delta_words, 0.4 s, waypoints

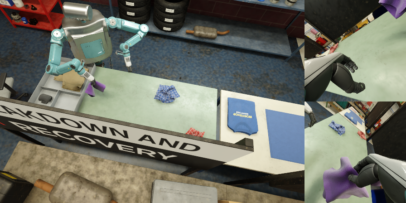R -457 1317 858, -7 100 4, 85 8 -52, 2, tips 22 41 123, 22 60 126, 5 56 125. L -168 1440 1113, 0 100 0, -40 0 91, 46, tips 15 -16 124, 21 -77 125, 4 -77 125. Base. Camera 1585, 4 89 46, 100 -5 0

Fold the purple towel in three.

R left 55 up 9 near 24 ccw 4 tipright 1 close 2t498529485i497474488m500489494 L open 1t500500500i500500500m500501500 B500500500
